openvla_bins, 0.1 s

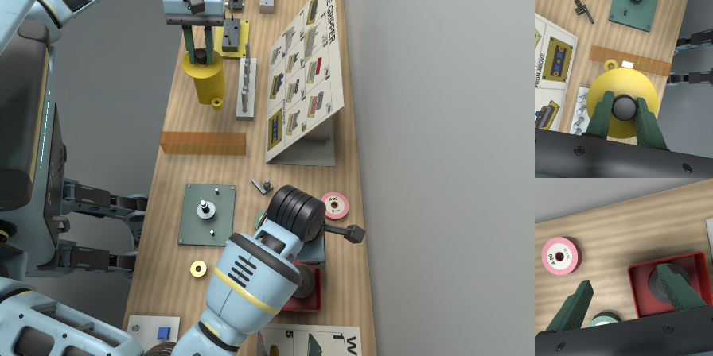R 110 138 674, 31 40 86, -3 91 -41, 81. L -144 -264 691, -3 70 71, -100 -2 -2, 27. Camera 777, 3 -42 -91

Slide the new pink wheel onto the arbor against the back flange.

137 113 135 128 123 116 188 128 128 128 128 128 128 0
